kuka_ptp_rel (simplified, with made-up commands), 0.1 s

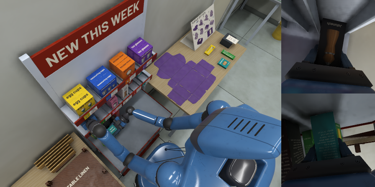R joints -21 26 65 62 -70 -79, 565 165 760, 4 90 -44, -100 4 0, 60. L joints 7 32 112 7 -80 -5, 718 272 1048, 90 0 -44, 0 100 0, 60. Torso joints 538. Base. Camera 191 387 2160, 28 -40 -87, -74 -67 7

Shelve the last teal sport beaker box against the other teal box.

R: PTP_REL {A1 0.36, A2 -0.43, A3 2.06, A4 -0.41, A5 -1.10, A6 1.33}
R: GRIP(56.7)
L: GRIP(73.7)
